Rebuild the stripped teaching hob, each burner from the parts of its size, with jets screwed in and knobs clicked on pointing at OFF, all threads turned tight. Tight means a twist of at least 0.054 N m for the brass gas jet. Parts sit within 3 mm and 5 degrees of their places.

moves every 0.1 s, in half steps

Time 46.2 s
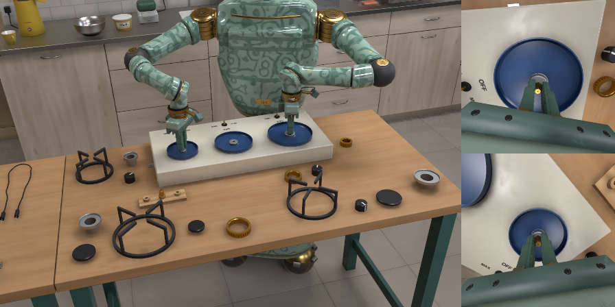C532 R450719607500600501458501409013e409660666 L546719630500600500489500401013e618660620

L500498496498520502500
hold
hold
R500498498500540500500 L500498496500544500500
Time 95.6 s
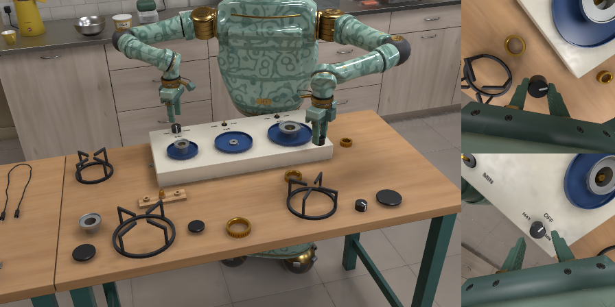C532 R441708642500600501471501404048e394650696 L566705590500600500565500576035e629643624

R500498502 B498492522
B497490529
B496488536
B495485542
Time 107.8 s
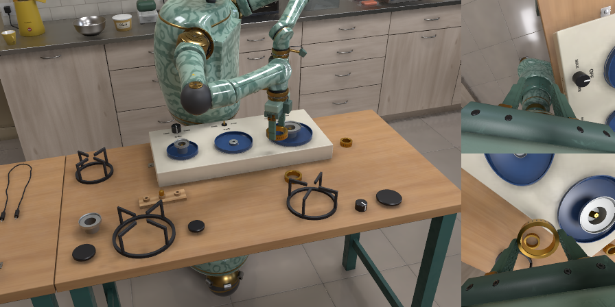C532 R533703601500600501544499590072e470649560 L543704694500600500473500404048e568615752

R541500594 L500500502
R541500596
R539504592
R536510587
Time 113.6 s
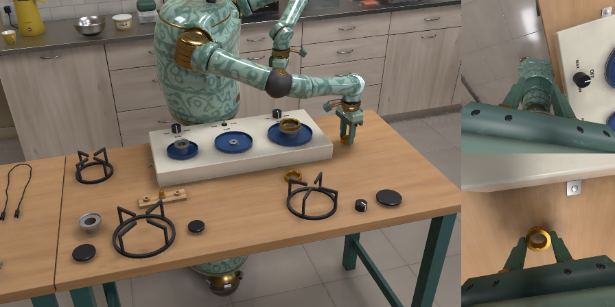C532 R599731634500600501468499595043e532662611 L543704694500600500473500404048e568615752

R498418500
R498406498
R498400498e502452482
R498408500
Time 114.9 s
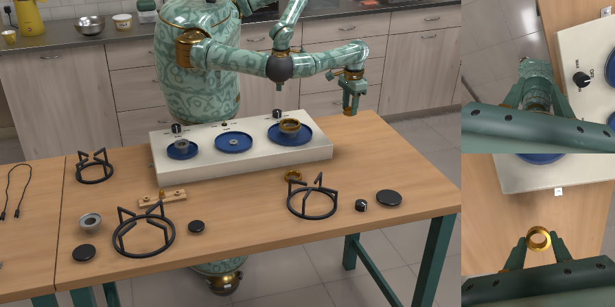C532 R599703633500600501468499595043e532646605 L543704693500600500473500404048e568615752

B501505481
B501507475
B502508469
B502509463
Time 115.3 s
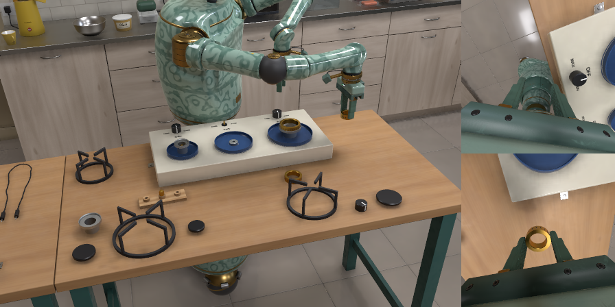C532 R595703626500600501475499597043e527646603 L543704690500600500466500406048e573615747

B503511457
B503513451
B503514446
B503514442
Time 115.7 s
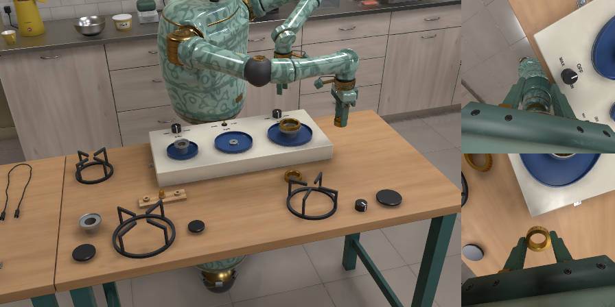C532 R586703613500600501489499599043e515646599 L544704683500600500453500412048e581615735

B504515437
B505517433
B505518429
B505519425
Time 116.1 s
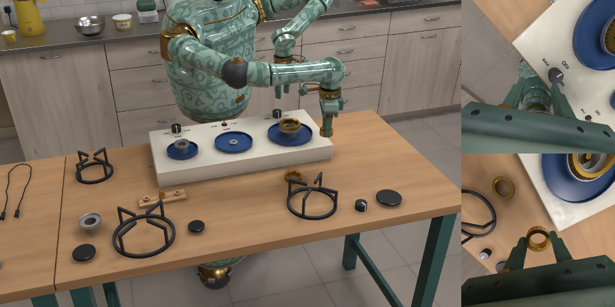C532 R570703596500600501509499600043e497646597 L543704674500600500436500423048e590615717

B505519423
B505520419
B505520419
B506521416
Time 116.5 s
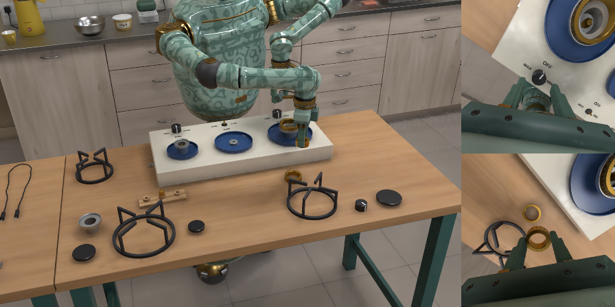C532 R547703582501600501533499595043e477646600 L539704663500600500420500440048e595615695

B506522414
B506522415
B506522414
B506521414
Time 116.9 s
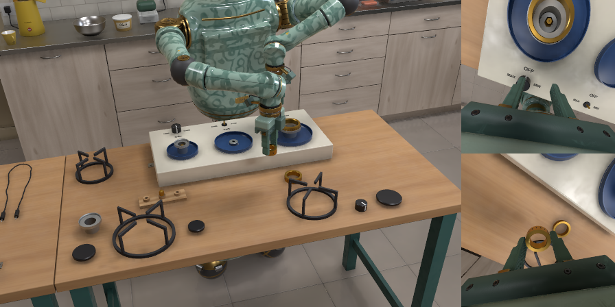C532 R520703572501600501556499583043e456646608 L533704653500600500407500463048e595615669

B506521415
B506521417
B506520419
B505519421
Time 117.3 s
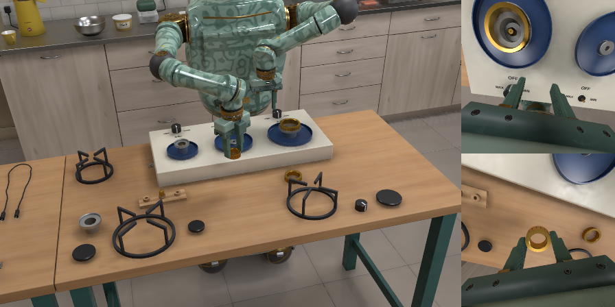C532 R491703570501600500575499567043e439646620 L524704645500600500401500487048e588615645

B505519423
B505519427
B504517432
B504516435
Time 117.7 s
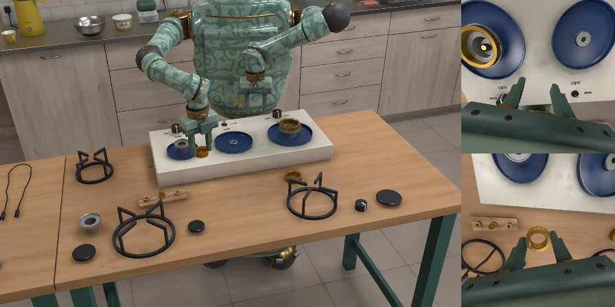C532 R466703574501600500588499548043e426646635 L515704640500600500400500510048e577615626

B504515440
B504514443
B503513449
B503512454
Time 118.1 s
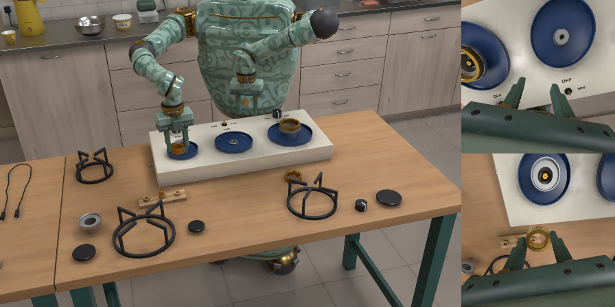C532 R448703581501600500594499533043e419646647 L507704638500600500404500526048e566615613

B502510460
B502508466
B502507472
B501506478
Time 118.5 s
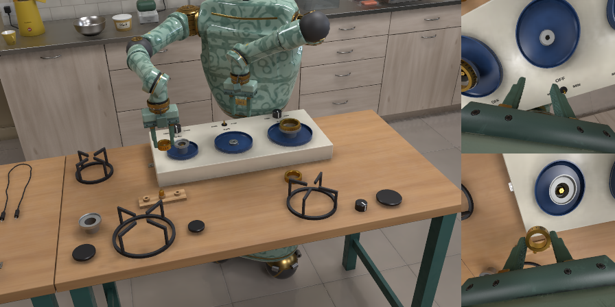C532 R437703587501600500597499522043e415646656 L502704637500600500407500536048e558615606

B500504484
B500502491
hold
hold
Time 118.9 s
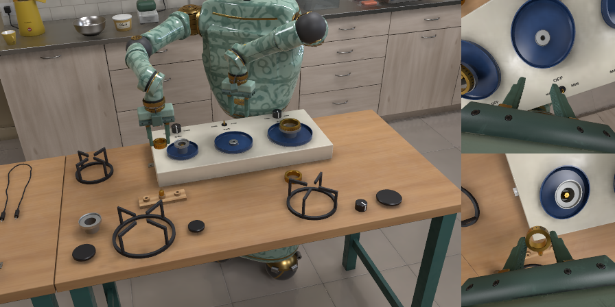C532 R434703589501600500598499519043e414646659 L501704637500600500408500539048e556615604

hold
hold
hold
R512498515 L521500486
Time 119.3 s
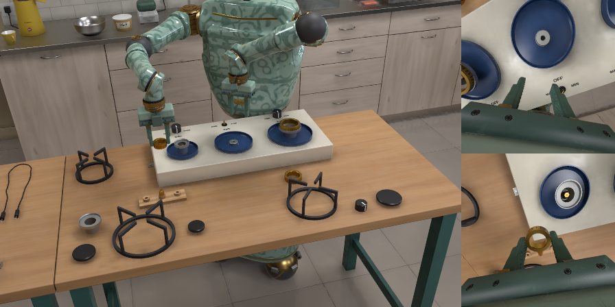C532 R434703589501600500598499519043e414646659 L501704637500600500408500539048e556615604

R523500530 L543500469
R535500546 L567498452
R545502555 L580498441500502500500
R547508561502500502500 L587500436
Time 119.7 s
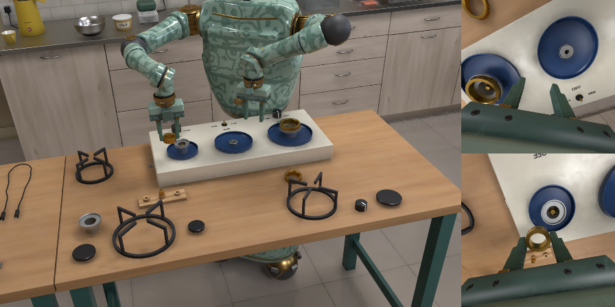C532 R442703599501600499598500520043e409647663 L516704625500600500408500540048e574617603

R547512559 L591500433500500500540
R535518546 L591498431498500498540
R524522532 L591498431498502498540
R512516517 L591500431500502498513e613546542
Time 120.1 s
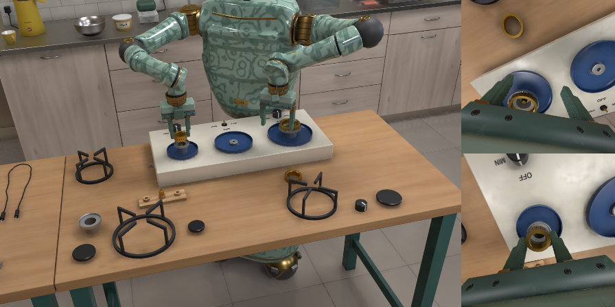C532 R449708608500600500598500520043e406651665 L535704611500600500409500541094e600622609

L591500431e598550545
L593500429
L593498429
L591498431498502500500
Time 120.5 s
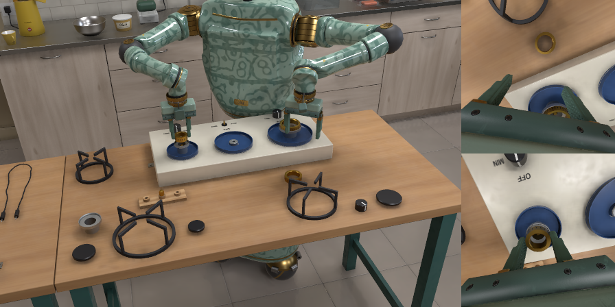C532 R449708608500600500598500520043e406651665 L555704596500600501409499541094e619631619

L591498431
L591498431
L591498429
L591498429
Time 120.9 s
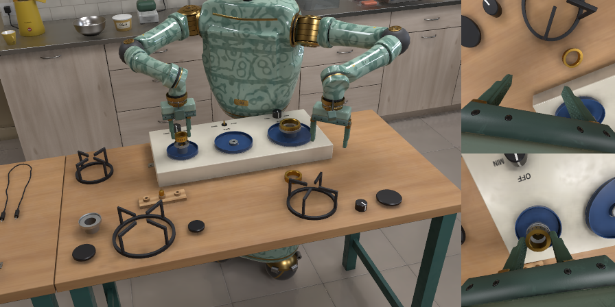C532 R449708608500600500598500520043e406651665 L574704581499600501409499542094e628636627

L591498431
L591500431498502498500
L591500429
L591504429
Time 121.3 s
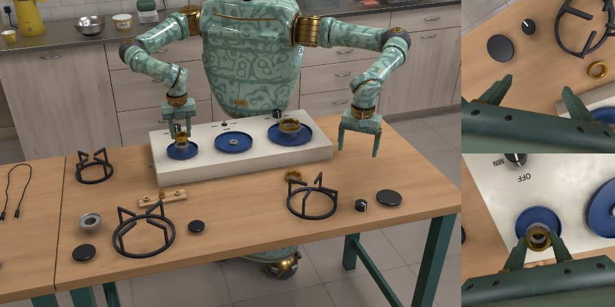C532 R449708608500600500598500520043e406651665 L594705566499600500410499543094e629638629

L589514432
L583534434
L574552441
L559574453498502498500
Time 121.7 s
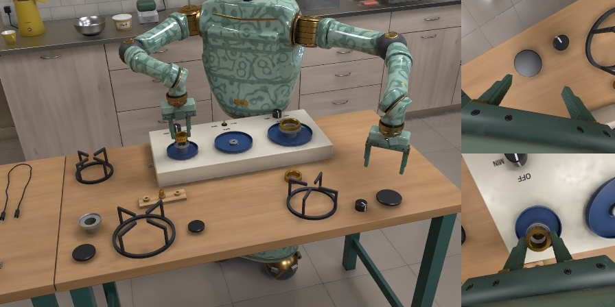C532 R449708607500600500598500520043e406651665 L611713554500600501410499543094e624639623

L540586465
L524582479
L509564489498500500500e473526479
L502536496e483508488
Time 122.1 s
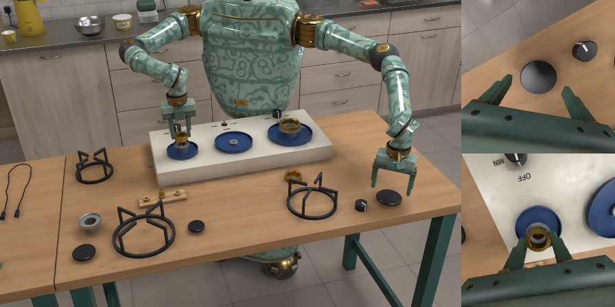C532 R449708607500600500598500520043e406651665 L616729550500600501410499544094e618646617

Le493502495
hold
hold
R500510500 L498518500
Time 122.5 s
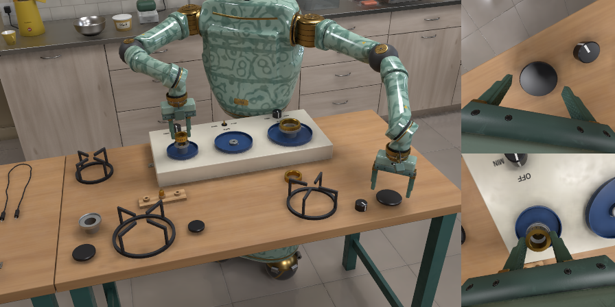C532 R449708607500600500598500520043e406651665 L616730550500600500410500544094e617646616

R502520498 L498536498
R502522498498500500500 L498536498
R500516498 L500526500
L500512502
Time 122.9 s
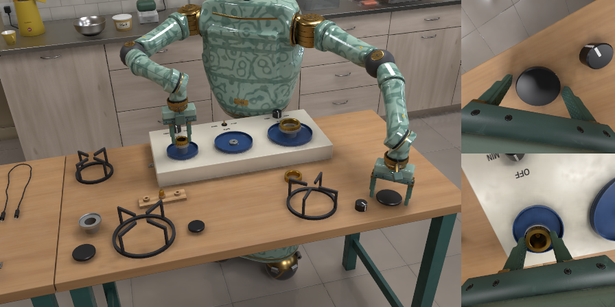C532 R450712607500600500598500520043e407653665 L615737550500600500410500544094e614650615

R500502502
hold
R500502500500500500513 L500498500500500500472
hold
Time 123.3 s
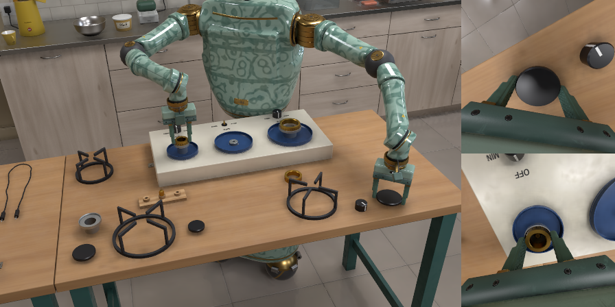C532 R450712607500600500598500519056e407654665 L615737550500600500410500544077e614650615

hold
hold
R500496502
R500484502
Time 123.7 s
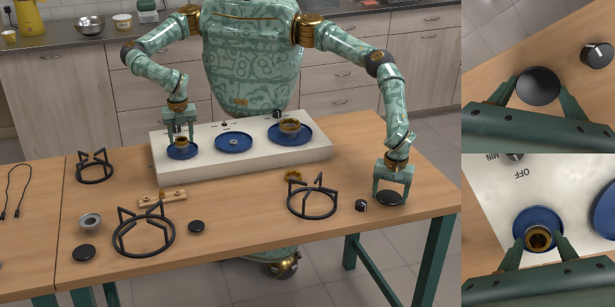C532 R450712607500600500598500519056e407654665 L615737550500600500410500544077e614650615

R500472502 L500496500
R500466502 L500476500
R498466500 L500452502
R498478502 L500426502
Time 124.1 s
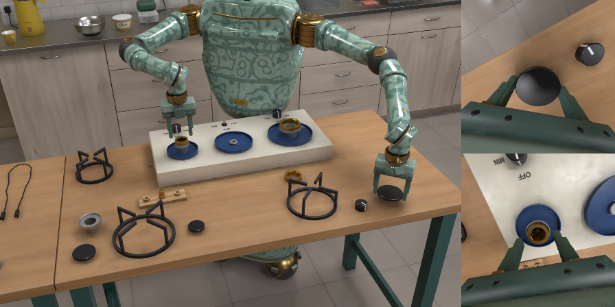C532 R450705607500600499598500520056e406650665 L615731550500600500410500544077e616648616

L500408502
R500498502 L498398500
L500400500e515462512
L500414502
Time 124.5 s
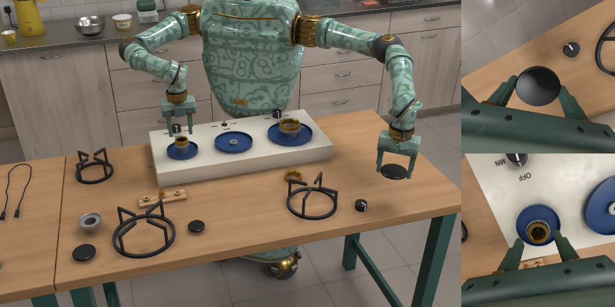C532 R450705607500600500598500519056e406649665 L615710549500600500410500544077e621640620

L498436502500502500500
L500462502
L500486500
hold
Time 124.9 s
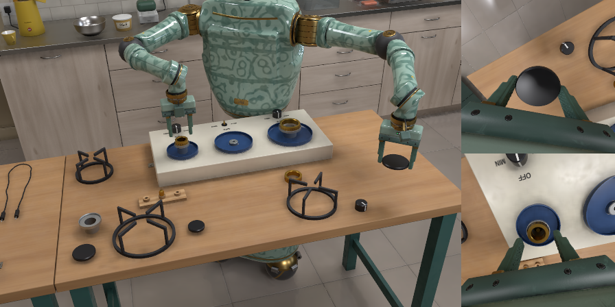C532 R450705607500600500598500519056e406649665 L615704549500600500410500544077e622637621

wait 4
R498498502
hold
hold
L500496502
hold
B500499502
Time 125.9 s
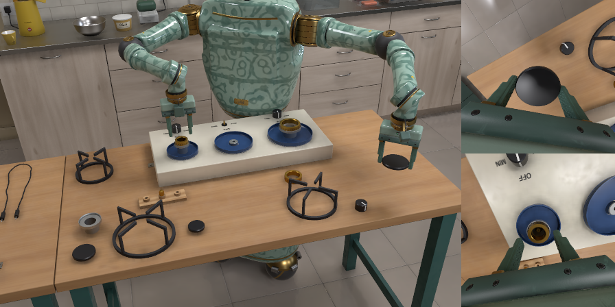C532 R449705607500600500598500520056e406649665 L615704550500600500410500544077e622637621

B501495510
B503488521
B505482532
R498500502 B506477542
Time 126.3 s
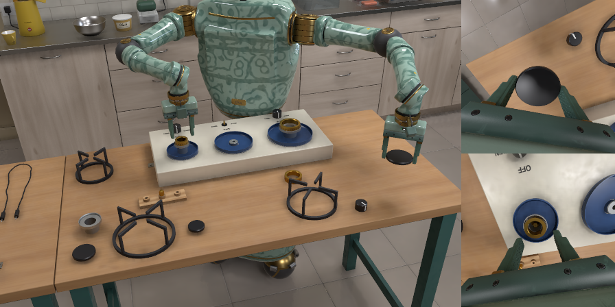C532 R452705603500600500596500527056e404649659 L621704558500600500407500538077e622637628

B507472551
B509467560
B510464567
B512461573
